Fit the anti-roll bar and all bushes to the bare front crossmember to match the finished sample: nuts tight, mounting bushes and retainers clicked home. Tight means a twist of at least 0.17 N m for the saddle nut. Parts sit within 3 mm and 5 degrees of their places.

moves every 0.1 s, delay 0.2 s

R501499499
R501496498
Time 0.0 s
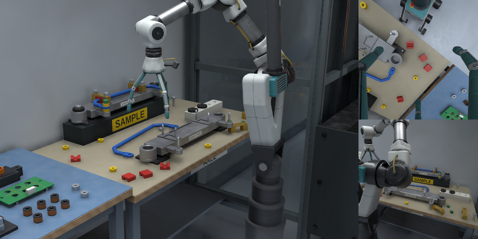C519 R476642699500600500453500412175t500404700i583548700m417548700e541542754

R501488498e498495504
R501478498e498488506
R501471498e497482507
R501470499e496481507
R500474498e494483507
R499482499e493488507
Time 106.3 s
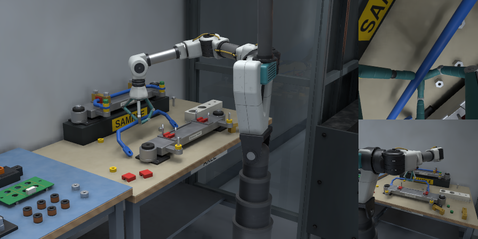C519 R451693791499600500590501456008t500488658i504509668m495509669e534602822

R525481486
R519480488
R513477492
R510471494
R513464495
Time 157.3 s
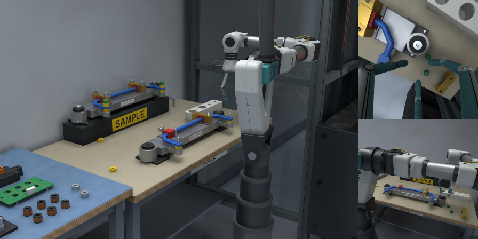C519 R560674842500600499559501581056t500466699i530517700m470517700e645606817

R551500539e516503484
R547507536501501499500e513504487
R541517531e507502492
R530531522e504503495
R519540514500501499500e502503498
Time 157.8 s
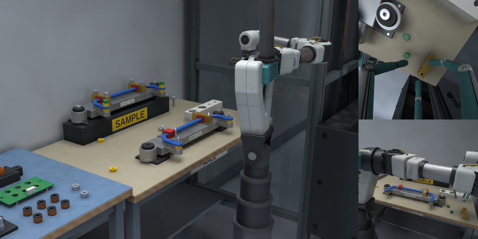C519 R581674860499600500560501580056t500466699i530517700m470517700e654606808

R509537506e499505501
R503528502
R501517499501500500500
hold
hold
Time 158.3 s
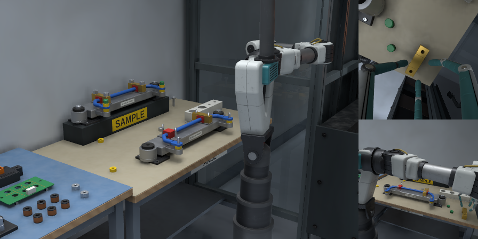C519 R590688867500600499561500579056t500466699i530517700m470517700e655607807

hold
hold
hold
hold
R500503499
R499508500500499500500
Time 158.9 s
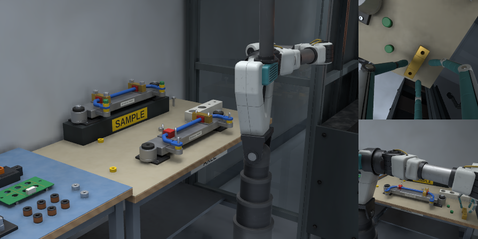C519 R589690867500600500561500579056t500466699i530517700m470517700e656608807

R499515500
R499518500
R500517499500499500500
R500513499
R500508498
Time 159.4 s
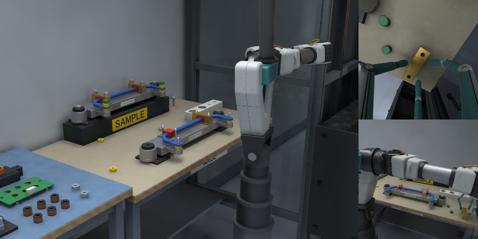C519 R589695868500600500560500580056t500466699i530517700m470517700e655608808

hold
hold
Rt500503500i497498500m503498500
R500498499t500505500i495497500m505497500
hold
Rt500505500i495497500m505497500
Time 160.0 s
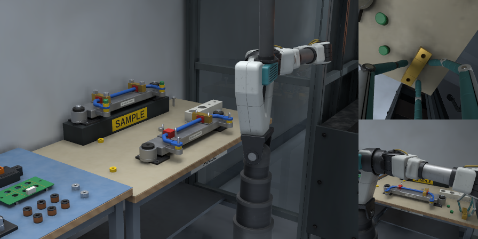C519 R589699867500600500560500580055t500467699i529517700m470517700e654608808

Rt500505500i495497500m505497500
Rt500501500i495497500
Rt500499500i499499500m505497500
Rt500503499i496498499m503498499
Rt500509498i492495497m507495497
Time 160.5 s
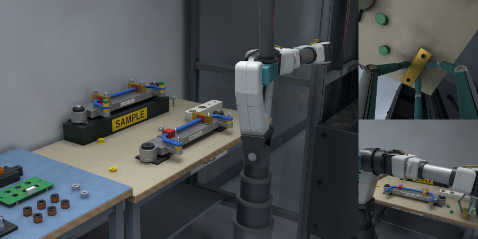C519 R589699867500600500560500580040t500472700i522513700m478513700e654608808

Rt500513497i488492496m510493496
Ri491492497m509493497
Rt500512497i494492498
Rt500511497i496492498m504492498
Ri496491498
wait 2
Ri497491498m503491498
hold
R499498499i498491498m502491498
hold
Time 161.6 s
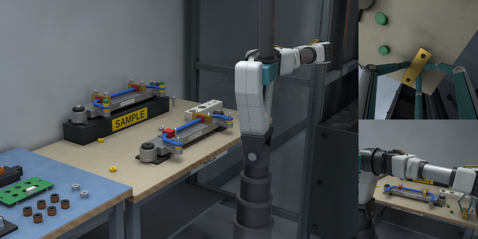C519 R589699868500600500560500580032t500473699i517511699m484511698e654608808

hold
R499491498i498491498m501491498
R498483497e500503500
R493471493
R488462487
R482451480
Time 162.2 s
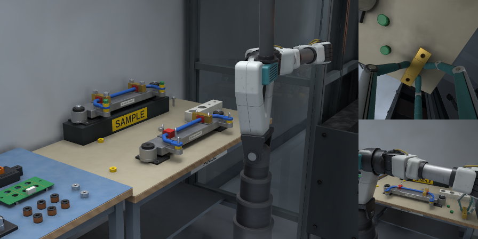C519 R589696867500600500560500580032t500472699i517510698m483510698e655608808

R478444476e498496502
R475440473e497498504
R473443472e494499507
R469452468e490499511
R464464463
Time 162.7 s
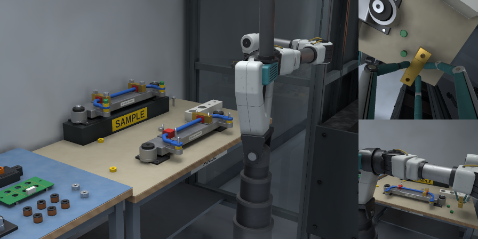C519 R581675859500600500560500580032t500472699i517510698m483510698e655606808

R458477457
R455488452
R452496449e476499521
R450498448499499500500e472501524
R450498448
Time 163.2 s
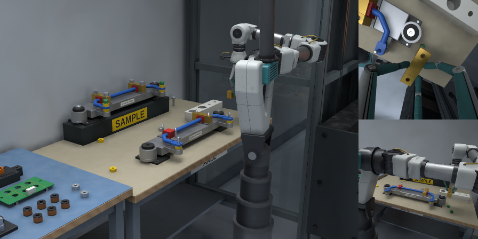C519 R565664842500600500560499580032t500472699i517510698m483510698e649605813

R450498448
R450498447500499501500
R450499447
R450498447500499501500
R451498447
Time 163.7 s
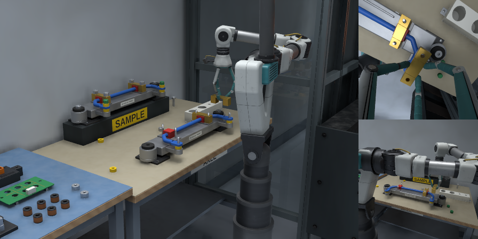C519 R545664821500600500559499581032t500472699i517510698m483510698e634604824

R451498447
R451498447499499500500
R450498447e428497516
R450498447
R450498447
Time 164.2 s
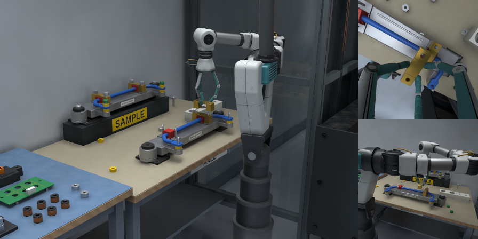C519 R524664799500600500558499582032t500472699i517510698m483510698e606604835

R451498446500499501500
R451499446
R451500447e426497488
R453503449t500513497i499492499m502493499e431497484
R457506453
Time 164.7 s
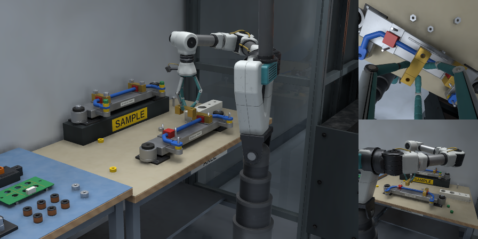C519 R503664777501600500557499582032t500472699i517510698m483510698e570602836

R467507463
R477506474
R488503486
hold
hold
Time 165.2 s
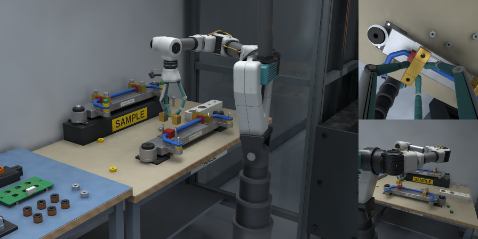C519 R488666760501600500557499582032t500472699i517511699m483510698e545602828

hold
hold
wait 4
R502503498500499500500
R503508498
R503511498
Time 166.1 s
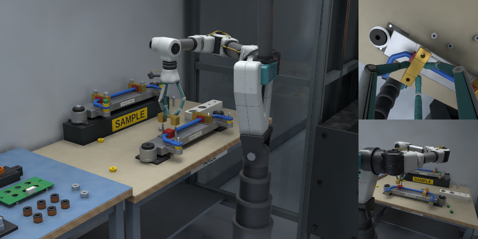C519 R487667760500600500557500582032t500472699i517511699m483510698e543602828

R502511498500499500500
R501513498
R501518498
R501523498
R501525499
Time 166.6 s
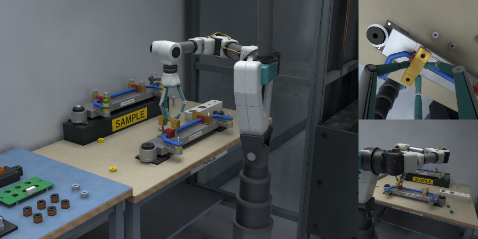C519 R488671759500600500556500583032t500472699i517511699m483510698e544604828

R501522499
R501516498t500510498i499494499m501494499
R501509498t500503500i500498500m500498500
Rt500499500i501500500m499500500
Rt500499500i501501501m499501500
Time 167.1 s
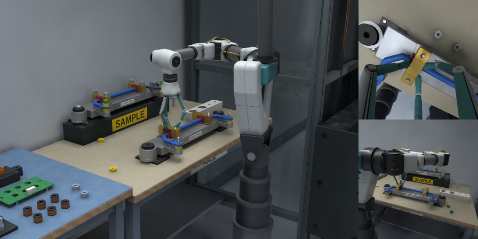C519 R488681760500600500556500583032t500472699i517511699m483510698e544609828

Rt500499500i502501501m498501500
Rt500498500i503502501m497501500
Rt500495500i509504501m493503500
Rt500493499i514507501m491505500
Rt500496500i516508502m492504501
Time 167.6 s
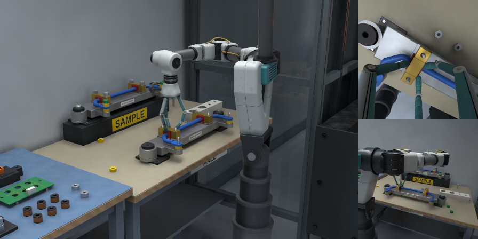C519 R488681759500600500556500583036t500469700i518511698m481512699e544609828

Rt500501500i513507502m495503501
Ri502501500
Ri497498500
hold
hold
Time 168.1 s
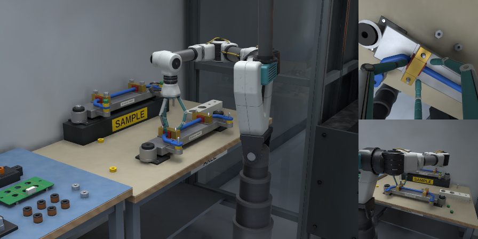C519 R488682759500600500556500583058t500466699i534519700m471517700e544609828

hold
R500491499
R500483499
R499473499
R499468500500499500500t500503500i497498500m502498500e501484500
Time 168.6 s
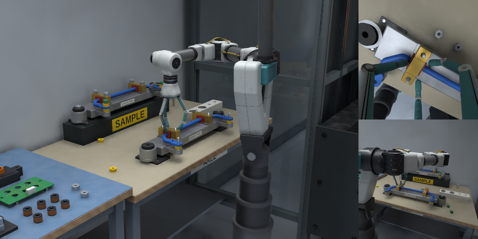C519 R488681759500600500556500583055t500466699i530517700m471517700e544609828

R493473505501495500500t500505500i495497500m504497500
R486481512500490500500t500505500
R476491522500483500500t500505500i495497500m505498500
R467497530500478500500t500505500i495498500m505498500
R463503533500475500500t500504499i495497499m505497499
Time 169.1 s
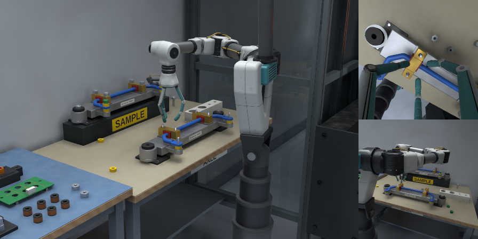C519 R485671762500600500550500587045t500471699i525514700m475514699e544604828

R463510532501475500500t500502500i498499500m501499500
R470524526501479500500
R478538519501485501500m499500500
R488550510500491501500
R495553505e503522500
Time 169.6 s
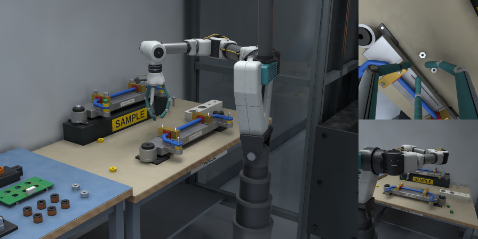C519 R471675775501600500519500598036t500475699i521512700m479512699e542606827

R500546501e503517500
R501533499
R501518498
hold
hold
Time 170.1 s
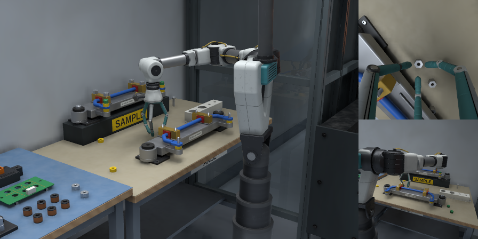C519 R468694777500600500513500599036t500475699i521512700m479512699e542613826

hold
R500504500
R500509500501501500500
R500515500
R500517500
R500516500
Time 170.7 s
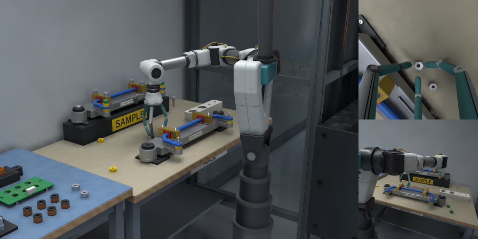C519 R468697777500600500514500599036t500475699i521512700m479512699e542615826

R500513499
R500508498
hold
R501500499
Rt500503500i497498500m502500500
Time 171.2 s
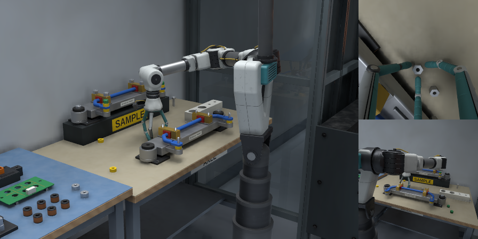C519 R468703777500600500514500599036t500475699i521512700m479512699e541618826

Rt500505500i495497500m504498500
Rt500505500
Rt500505500i495497500m503498501
Rt500505500i495497500m503498501
Rt500505500m504498500
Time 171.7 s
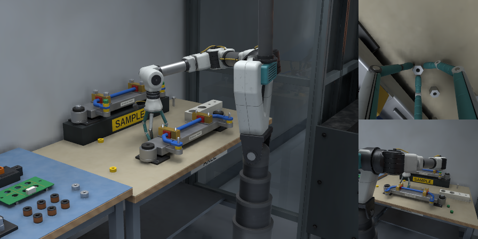C519 R468704777500600500514500599027t500480699i517510700m482510699e541618826

Rt500499500i499500500m505497500
Rt500499500m505497500
Rt500506498i493495497m506497498
Rt500514496i483490494m514492494
Rt500517494i479488491m518490491
Ri480488492m518489492
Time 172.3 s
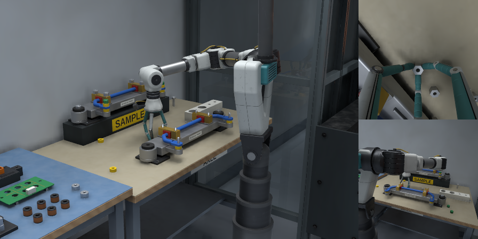C519 R468704777500600500514500599021t500482700i514508700m486508700e541618826

Rt500515495
hold
hold
R500492498
R501482498
R502465496
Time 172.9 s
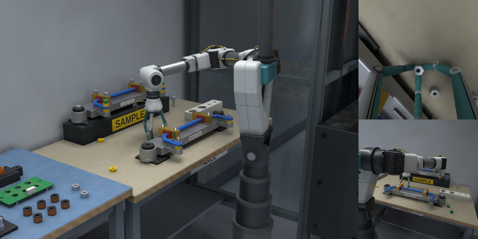C519 R468704777500600500514500599018t500485699i513508700m487508699e541618826

R505450493
R506438490
R507435489500499500500
R507439489500494499500
R507448490500487499500
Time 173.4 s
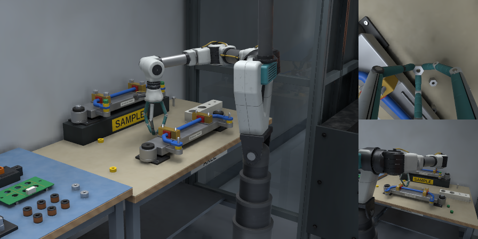C519 R469690776500600501514500599018t500485699i513508700m487508699e542612827

R506462491500475499500
R506476492500464500500e502489501
R506488492500452499500i480489492m518490493e502494501
R505495493500444499500e503497502
R505498492500439499500t500516495i477487490m521489491
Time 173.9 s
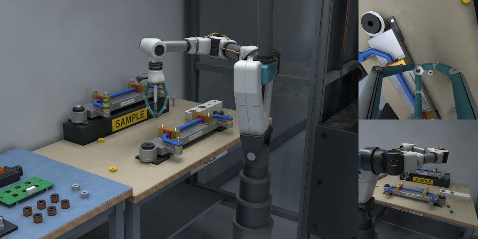C519 R472670772500600500491500600018t500485699i513508700m487508699e541604827

R505499492500438500500t500518494i475485489m524487490
R505499492500437500500t500520493i473484487m526486488
R506499493500437500500
R505499493500438499500
R505499492500442499500
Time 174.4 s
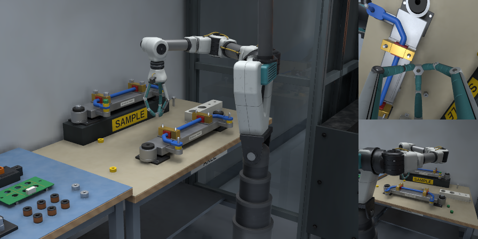C519 R474669770500600500419500559018t500485699i513509699m487508699e541603827

R507501490500450500500e501499500
R509504487500461500500
R511507485500474500500
R511508485500486500500t500513496i480489492m518490493
R508506489
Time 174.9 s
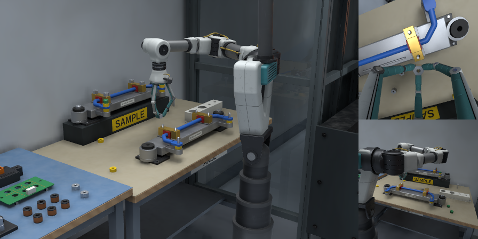C519 R476670767500600500401500483017t500485699i512509699m487508699e541604827

hold
hold
hold
hold
R501500498500495500500
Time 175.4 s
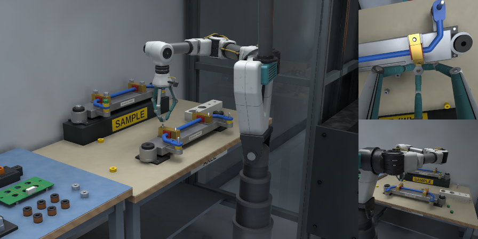C519 R479672763500600500404500471018t500485699i512509699m486508699e541605826

R501502498500489500500
R501504498500484500500
R501506499500482500500
R501507499500486500500
R501508499m519491493
R500508498
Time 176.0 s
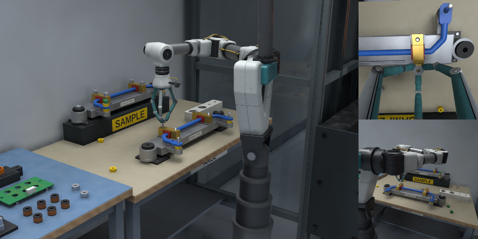C519 R479674763500600500410500457018t500485699i512509699m486508699e541606826

R500508498500503500500
R500506498500521500500
R500503499500542500500
R500500499500559500500
R500500498501566500500t499516495i477487490m522489491
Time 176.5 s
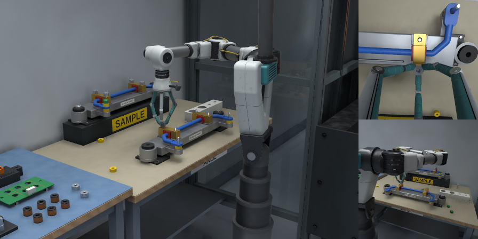C519 R479677763500600500410500456018t500485699i512509699m486508699e541608826

R500500498501567500500t499518494i474486489m524488490e501499501
R500499499501567500500t499520493i472485487m526486488
R500499499500568500500t499520493
R500499499500568500500
R500499499500568500500t499520493
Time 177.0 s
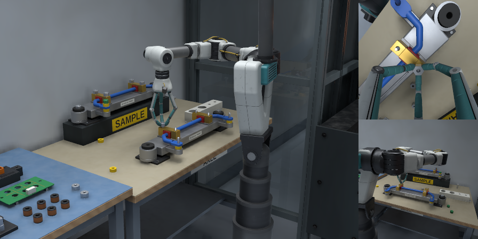C519 R479677763500600500410500543018t500485699i512509699m487508699e540608826

R501499499500567500500
R501499499501567500500t499517495i476487490m522489491e502500501
R501499499501568500500t499513496i480490492m519491493
R501499499501568500500t499513496i479489492m518491493
R501499499500568500500t499516495i476488490m521489492
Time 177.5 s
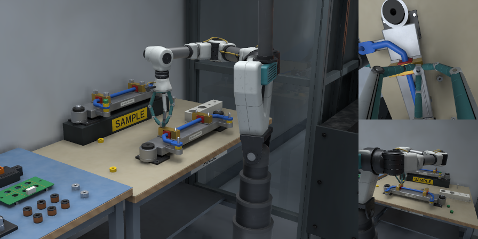C519 R479677763500600500485500599017t500485699i513509699m487508699e541609826

R501499499500567501500t499518493i474487488m523488490
R501499499500567500500e503500501
R501499498501567500500
R501499499500568500500t499520493i471485487m526486489
R501499498500568500500t499520493
